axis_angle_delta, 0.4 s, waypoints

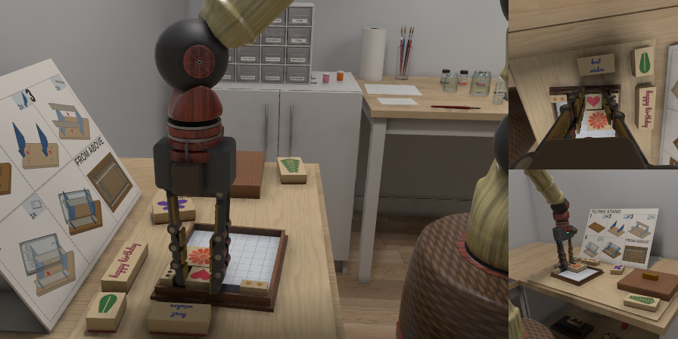R 516 211 850, 0 0 -100, 100 -5 0, 34. Camera 388 786 1216, 9 -93 -36, -99 -11 1

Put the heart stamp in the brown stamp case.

position: 0.0 0.0 -0.1; gripper: 4.9
